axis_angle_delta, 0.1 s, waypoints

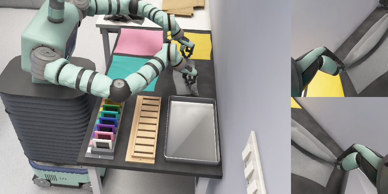R 684 -60 52, 0 1 -100, 100 0 0, 0, tips 13 34 104, 14 46 104, 5 38 53. L 670 143 52, 0 -1 -100, -100 0 0, 0, tips 12 -32 104, 14 -44 104, 5 -38 52. Base. Camera 597 -1111 973, -8 71 -70, 99 10 0

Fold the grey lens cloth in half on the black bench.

right position: 0.4 -0.1 1.5; rotation: -0.76 0.65 -0.02 0.7; gripper: 0.1; thumb: 0.1 0.8 -0.3; index: 0.1 -0.8 -0.3; middle: 0.0 0.0 0.0
left position: 0.5 0.2 1.6; rotation: 0.09 -0.99 0.05 0.4; gripper: 0.1; thumb: 0.2 -0.7 -0.3; index: 0.1 0.5 -0.2; middle: 0.0 0.1 0.1
base: 0.0 0.0 0.0
